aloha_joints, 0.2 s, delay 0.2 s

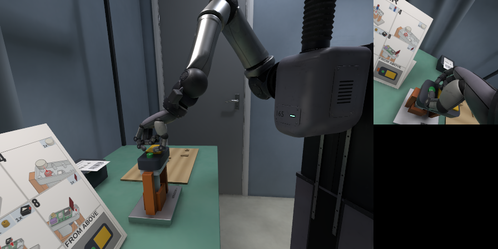R joints 148 2 29 120 81 38 -30, 496 -27 171, 19 25 -95, 80 -60 0, 11, tips 14 23 91, 14 56 92, 5 36 62, -8 34 55. Torso joints 808. Base. Camera 499 407 329, -22 -95 -21, -97 23 -4
[2.586, 0.039, 0.506, 2.088, 1.409, 0.664, -0.524, 0.13, 0.014, 0.023, 0.091, 0.014, 0.056, 0.092, 0.005, 0.036, 0.062, -0.008, 0.034, 0.055, 0.808, 0.000, 0.000, 0.000]

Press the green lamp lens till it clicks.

[2.585, 0.038, 0.506, 2.088, 1.408, 0.665, -0.523, 0.03, 0.014, 0.027, 0.091, 0.016, 0.048, 0.092, 0.005, 0.037, 0.062, -0.008, 0.034, 0.056, 0.808, 0.000, 0.000, 0.000]
